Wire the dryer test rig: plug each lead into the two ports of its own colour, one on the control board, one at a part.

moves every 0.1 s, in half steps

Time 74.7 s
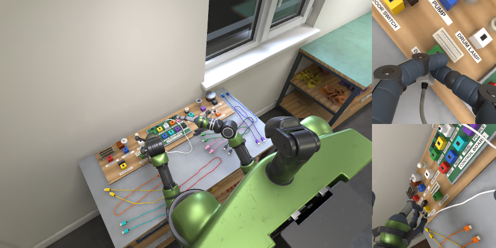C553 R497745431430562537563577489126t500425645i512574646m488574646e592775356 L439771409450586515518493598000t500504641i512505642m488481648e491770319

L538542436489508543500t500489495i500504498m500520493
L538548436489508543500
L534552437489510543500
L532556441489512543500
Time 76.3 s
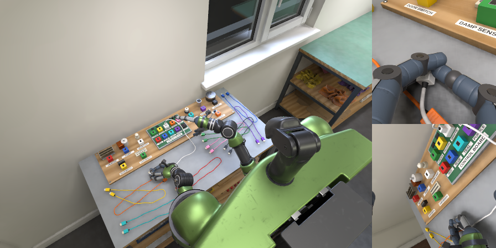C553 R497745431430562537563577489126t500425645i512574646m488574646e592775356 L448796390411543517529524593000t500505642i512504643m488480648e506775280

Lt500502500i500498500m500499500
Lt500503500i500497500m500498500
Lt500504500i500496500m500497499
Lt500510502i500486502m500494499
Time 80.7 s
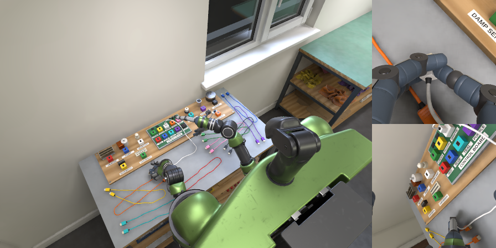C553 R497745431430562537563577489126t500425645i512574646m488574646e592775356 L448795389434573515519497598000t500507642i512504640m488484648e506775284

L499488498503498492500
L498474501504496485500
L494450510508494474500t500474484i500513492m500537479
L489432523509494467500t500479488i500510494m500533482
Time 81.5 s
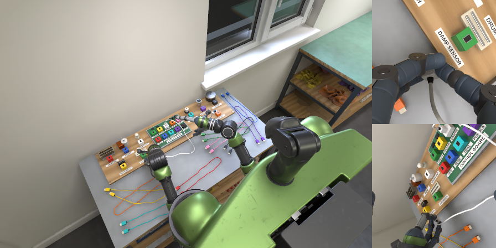C553 R497745431430562537563577489126t500425645i512574646m488574646e592775356 L442777401462591518509484598000t500509644i512503642m488484647e497774305

L450430590509494454500
L451446587509496454500
L449466588508496452500
L448482587506496453500t500486494i500504498m500524489
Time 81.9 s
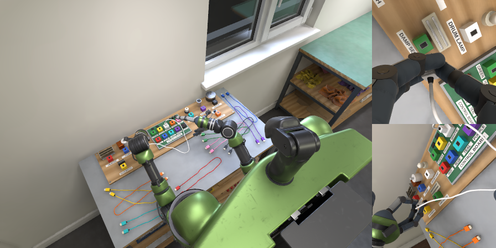C553 R497745431430562537563577489126t500425645i512574646m488574646e592775356 L434769417488597521501479598000t500509644i512502641m488484647e482766325

L448496587506496453500t500482491i500507496m500527486
L449506584506496453500t500479489i500510495m500530484
L454520577508496452500t500476486i500512493m500533482
L461530567507496455500t500473483i500514491m500536479
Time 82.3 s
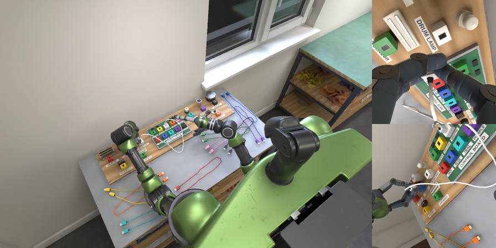C553 R497745431431562537563577489126t500425645i512574646m488574646e592775356 L426770431515596524492477597000t500508644i512505641m488484647e469756337

L470542549506494457500t500470480i500515490m500538477
L480546534505494464500i500515490
L488544517502496472500t500471481m500539476
L494536510501498479500t500473484i500513492m500537478
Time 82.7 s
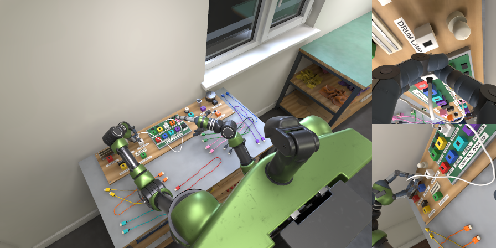C553 R497745431430562537563577489126t500425645i512574646m488574646e592775356 L423778437534590526485477596000t500507643i512506640m488484647e462750340

L497522504t500478488i500509494m500534481
L500510500499498494500t500484492i500505497m500530484
Lt500489496i500501500m500525488
Lt500490497i500499500
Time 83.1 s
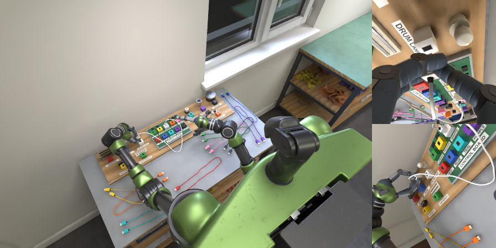C553 R497745431430562537563577489126t500425645i512574646m488574646e592775356 L423780437538589526483478596000t500509644i512504641m488485647e461748341

L502498499501500502500i500500499m500524488
hold
Lt500487494m500522489
hold
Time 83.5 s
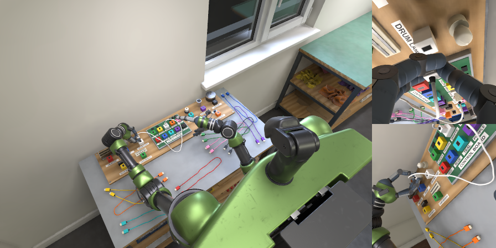C553 R497745431430562537563577489126t500425645i512574646m488574646e592775356 L423780437537589527484478596000t500510645i512504641m488485647e461749341

L502502499497502499500
L505508502493504499500
L507514506491506500500
L510516506489506501500
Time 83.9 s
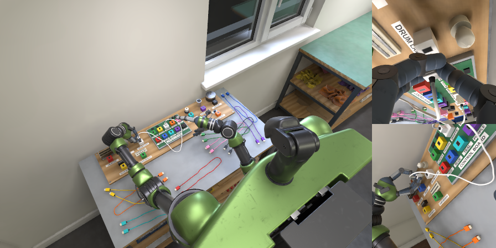C553 R497745431430562537563577489126t500425645i512574646m488574646e592775356 L424782438538590523486482597000t500510645i512503641m488485647e460747342

L509518505489504501500
L506514504
L504512500
L502510499
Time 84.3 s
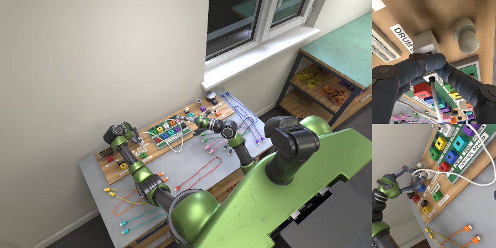C553 R497745431430562537563577489126t500425645i512574646m488574646e592775356 L424784439538591518487485598000t500510645i512503641m488485647e460745344

L502510499
L502510499
Lt500485493i500503498m500524488
Lt500482491i500506497m500527486
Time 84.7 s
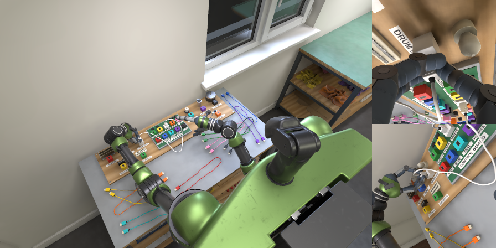C553 R497745431430562537563577489126t500425645i512574646m488574646e592775356 L424785439538590519487485598000t500510645i512504641m488485646e460745344

L501506497t500478488i500509495m500530484
Lt500475486i500511494m500532482
Lt500472483i500513492m500535480
Lt500469480i500515490m500538477
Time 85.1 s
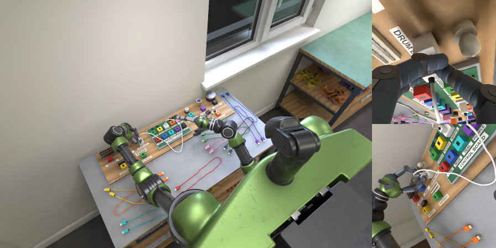C553 R497745431430562537563577489126t500425645i512574646m488574646e592775356 L424785439538590519487485598000t500509644i512506640m488485646e460745344

L502506499500502500500i500514490
L502510499499502498500
L502512499499504498500t500470481
L503514501493504503500
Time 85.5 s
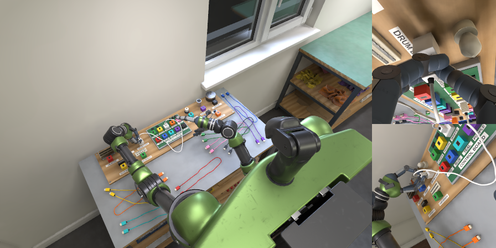C553 R497745431430562537563577489126t500425645i512574646m488574646e592775356 L424786439539590518488486598000t500508644i512506640m488485646e459744345

L505514502486506513500
L506510504483504519500
L508512503484502518500
L504514500491500513500
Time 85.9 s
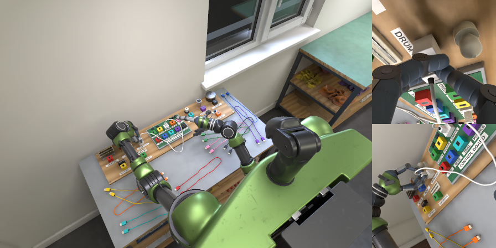C553 R497745431430562537563577489126t500425645i512574646m488574646e592775356 L425786439532594509491493599000t500508644i512506640m488485646e460742348

L501516497497500504500
L497516495505500491500
L495518494511500481500
L494518492515500480500
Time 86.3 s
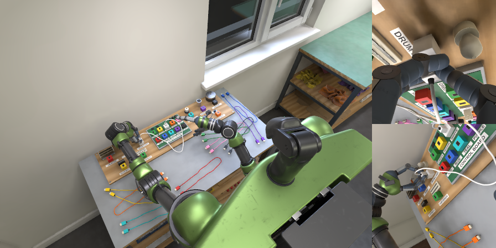C553 R498745431430562537563577489126t500425645i512574646m488574646e592775356 L425786439537592512491490599000t500508644i512507640m488485646e459742348

L494516492513500481500
L497516493508500489500
L501516497500500500500
L506514499491500513500
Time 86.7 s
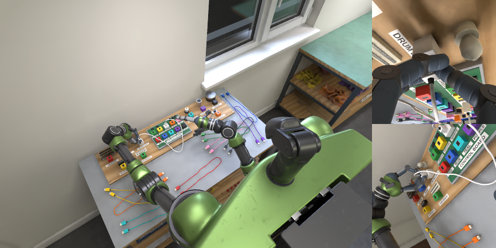C553 R497745431430562537563577489126t500425645i512574646m488574646e592775356 L424786439542590516490487599000t500508644i512507640m488485646e457742346

L510514502483500526500
L511514504481500529500
L511516504482500528500
L505514502490500516500t500471482i500513491m500539476
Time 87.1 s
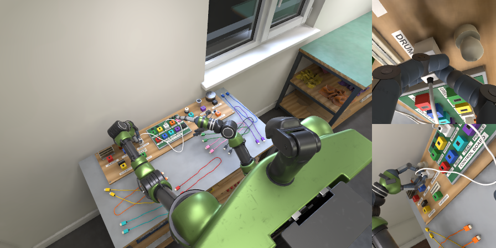C553 R497745431430562537563577489126t500425645i512574646m488574646e592775356 L425787439528596507492495600000t500508643i512507640m488485646e461742348

L504516498497500504500
L500516496506500493500
L497516495509500487500
hold
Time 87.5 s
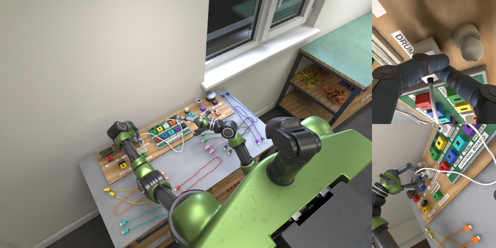C553 R497745431430562537563577489126t500425645i512574646m488574646e592775356 L425787439532594509492493599000t500508643i512507640m488485646e461742348

L500516496504500494500
L501516497
hold
hold
hold
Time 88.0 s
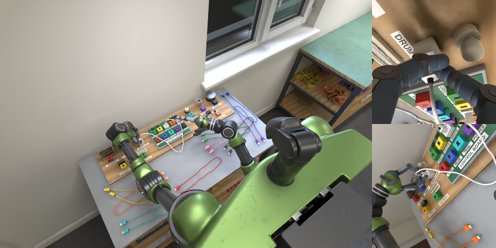C553 R498745431430562537563577489126t500425645i512574646m488574646e592775356 L425787439533594511492492599000t500508643i512507640m488485646e460742348

L501508497
L501504497t500478488i500510493m500531483
L501502497t500492497i500503498m500512496
Lt500501500i500499500m500499500
Lt500502500i500498500m500499500
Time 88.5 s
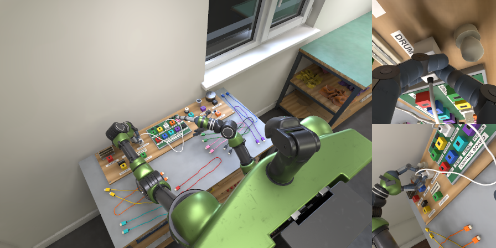C553 R497745431430562537563577489126t500425645i512574646m488574646e592775356 L425787439533594510492492599000t500509644i512506640m488483647e460742347

L501504497t500503500i500497500m500498500
Lt500504500i500496501m500497500
Lt500508501i500482505m500493500
Lt500509501i500480505m500493499
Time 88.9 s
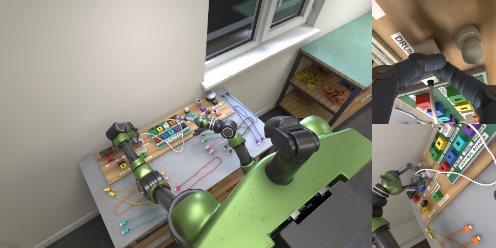C553 R497745431430562537563577489126t500425645i512574646m488574646e592775356 L424788439533594510492492599006t500514644i512501641m488479647e460743347

Lt500507501i500481505m500497500
Li500484505m500502500
Li500486504m500504500
Li500487504m500504500
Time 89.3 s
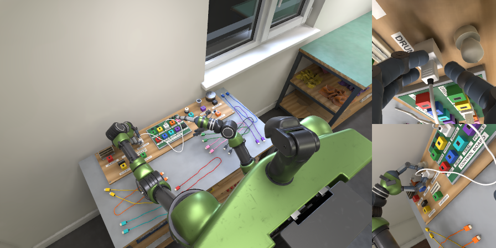C553 R497745431430562537563577489126t500425645i512574646m488574646e592775356 L424787439533594510492492599022t500520645i512485645m488478647e460743347

L502502499i500488503
L501502497i500489503
L501502497
L499496498i500502500
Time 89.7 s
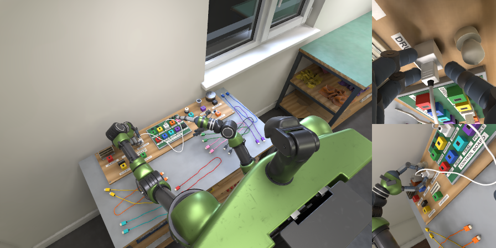C553 R497745431430562537563577489126t500425645i512574646m488574646e592775356 L424788439533594510492492599027t500520645i512473648m488480647e460743347

L501494497i500506499
L501492497i500507499
hold
L501494497
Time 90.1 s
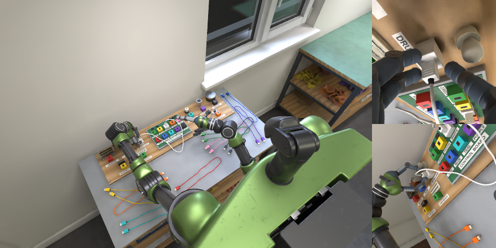C553 R497745431430562537563577489126t500425645i512574646m488574646e592775356 L424787439533594510492492599024t500520645i512479647m488480647e460743347

L501494497
hold
hold
hold
L502490499
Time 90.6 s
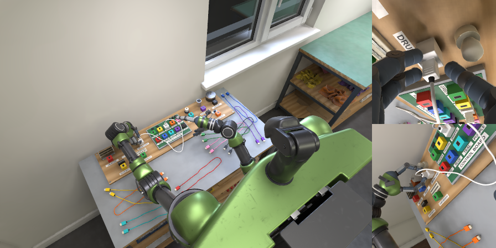C553 R497745431430562537563577489126t500425645i512574646m488574646e592775356 L424786439533594510491492599023t500520645i512480647m488480647e460743347

L499482498
L496466497
L493458494501500502500
L497458493501502511500
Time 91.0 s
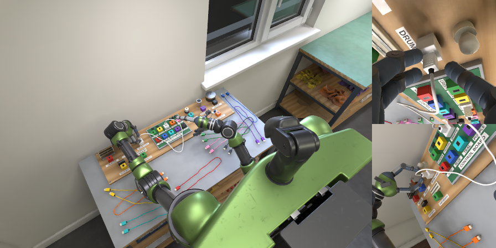C553 R497745431430562537563577489126t500425645i512574646m488574646e592775356 L423782438533594510492492599023t500520645i512480647m488480647e459742347

L504466489498504523500
L518470483495508540500
L529466473493510554500
L543462464491514564500
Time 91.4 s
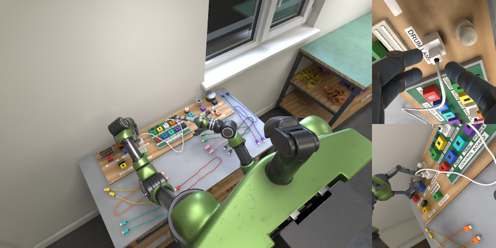C553 R497745431431562537563577489126t500425645i512574646m488574646e592775356 L424777436514599508497493600023t500520645i512480647m488480647e465747346

L553460457490514567500
L558462455490514569500
L559466452490514569500
L561472451490512569500
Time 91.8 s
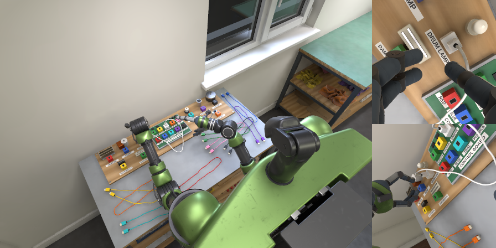C553 R497745431430562537563577489126t500425645i512574646m488574646e592775356 L433771429475597503507499600023t500520645i512480647m488480647e479757341

L562480449490512567500
L566490447488514568500
L565498445488514568500
L564506443488514568500
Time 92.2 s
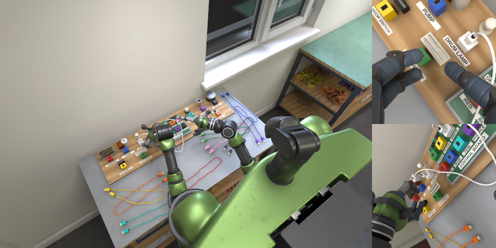C553 R497745431430562537563577489126t500425645i512574646m488574646e592775356 L442768420439580501513509599023t500520645i512480647m488480647e493766330

L560510445490514567500
L554512450491514560500
L544510457493512550500
L535508466493510537500
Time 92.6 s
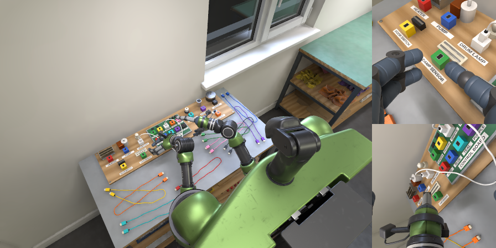C553 R497745431430562537563577489126t500425645i512574646m488574646e592775356 L451769412415553503516520597023t500520645i512480647m488480647e502772315

L526504475495508527500
L515502484
L507500492499502507500
hold
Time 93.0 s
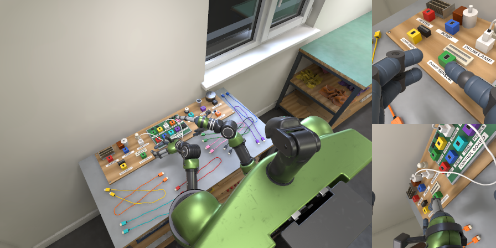C553 R497745431430562537563577489126t500425645i512574646m488574646e592775356 L454770409410543505517524596023t500520645i512480647m488480647e503774309

hold
hold
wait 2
B500494500
B500484500
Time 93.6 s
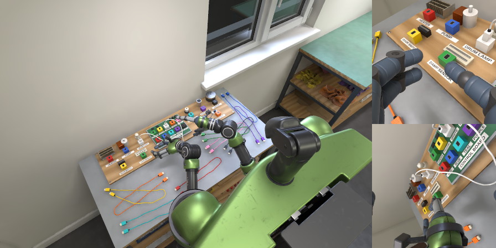C553 R498745432431562537563577489126t500425645i512574646m488574646e593775357 L455770409410543505517524596023t500520645i512480647m488480647e504774309

B500473501
B500462501
B501453500
B501445500
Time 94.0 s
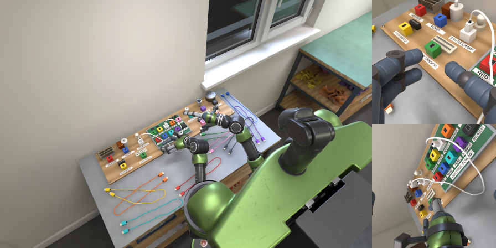C553 R510745440431562537563577490126t500425645i512574646m488574646e605775365 L467770417410543505517524596023t500520645i512480647m488480647e516774318

B501440500
B500435501
B500433501
B500433501
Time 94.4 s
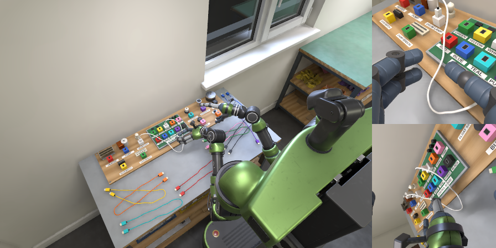C553 R532745455430562536563577490126t500425645i512574646m488574646e627775380 L489770432410543505517524596023t500520645i512480647m488480647e539774333

B501435500
L499500498 B501439500
B501445501
B500452501
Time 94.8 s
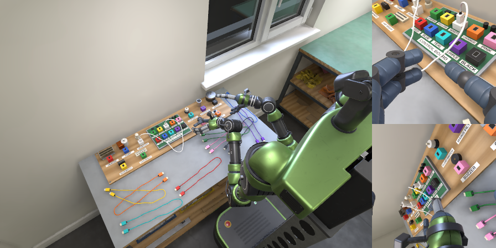C553 R554745471430562536563577490126t500425645i512574646m488574646e649775395 L511770448410543505516524596023t500520645i512480647m488480647e560774348

B500460501
B500470500
B500482500
B500493500
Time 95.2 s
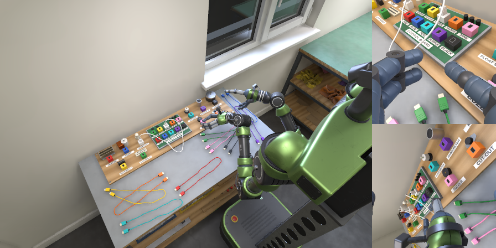C553 R566745478430562536563577490126t500425645i512574646m488574646e660775403 L523770455410543504516524596023t500520645i512480647m488480647e572774355

hold
hold
hold
hold
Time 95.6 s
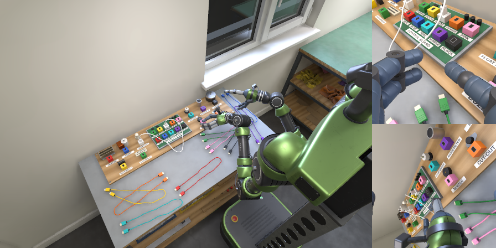C553 R564745477430562536563577490126t500425645i512574646m488574646e660775403 L521770454410543505516524596023t500520645i512480647m488480647e572774355

hold
hold
hold
hold
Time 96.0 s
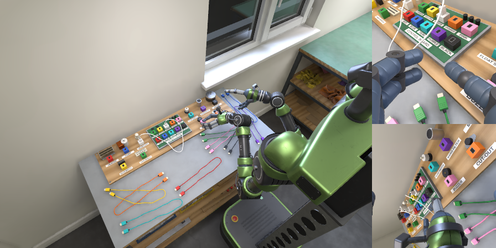C553 R565745478430562536563577490126t500425645i512574646m488574646e660775403 L522770455410543505516524596023t500520645i512480647m488480647e572774355

L501526497499502498500t500499500i500503499m500502500
L505554497500502496500t500493498i500508498m500506498
L507578497499502494500t500498499i500504499m500503499
L507582497498502492500t500492497i500507498m500507498
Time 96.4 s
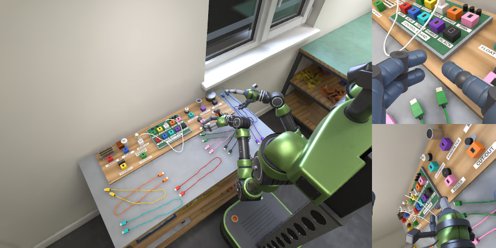C553 R565745478430562536563577490126t500425645i512574646m488574646e660775403 L523777455411545505517524595015t500516644i512485646m488484646e572774353

L505584496498504492500t500503502i500497501m500498501
L505582496498504492500t500503502
L503570496
L504554498
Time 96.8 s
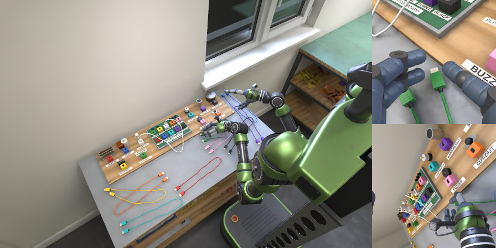C553 R565745478430562536563577490126t500425645i512574646m488574646e660775403 L523791455413549506520524595018t500518645i512483647m488483646e572775349

L502538499
L502526499
L501514497
L501508497
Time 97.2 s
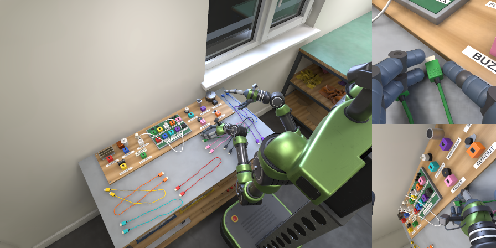C553 R565745478430562536563577490126t500425645i512574646m488574646e660775403 L524796454413549506520524595019t500518645i512482647m488482646e572775349

hold
Lt500501500
Lt500496500i500504500m500504500
Li500505500m500505500
Lt500496500i500505500
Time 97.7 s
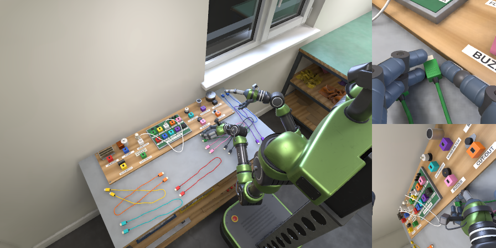C553 R565745478430562536563577490126t500425645i512574646m488574646e660775403 L524797454413549506521525595014t500515645i512485647m488484647e572775349

Lt500495500i500506500m500505500
Lt500495500i500505500m500506500
Lt500501500i500506500m500501500
Lt500502500i500506500
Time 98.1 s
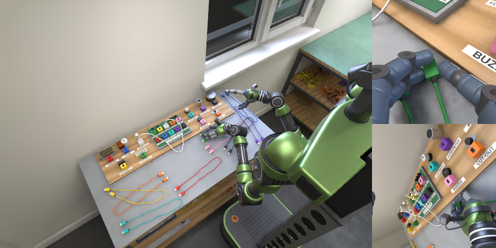C553 R565745478430562536563577490126t500425645i512574646m488574646e660775403 L524797454413549506521525595009t500514646i512491647m488484648e572775349

Li500506500
Lt500483493i500510495m500515494
Lt500469483i500519488m500526488
Lt500463474i500525482m500535481
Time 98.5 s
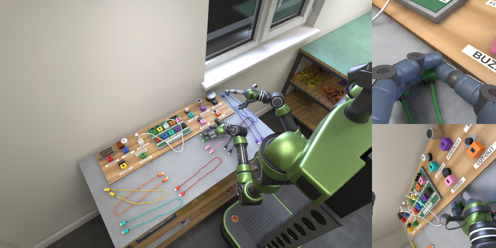C553 R565745478430562536563577490126t500425645i512574646m488574646e660775403 L524797455413549506521525595000t500507643i512501642m488483648e572775349

Lt500468478i500520486m500536480
Lt500472480i500518488m500538478
Lt500473482i500516489
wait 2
L499494498502498495500
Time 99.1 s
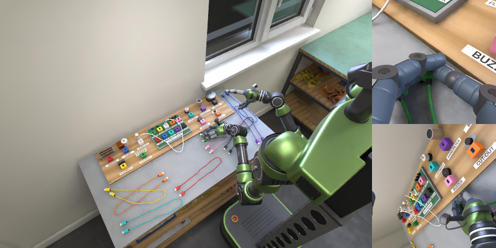C553 R565745478430562536563577490126t500425645i512574646m488574646e660775403 L524797455413549506520525595000t500505641i512503641m488483648e572775349

L499484498505496487500
L501468497507492477500t500473483m500539477
L501456497509490467500t500475485i500515491m500538479
L500448496511490462500t500480490i500511494m500534482
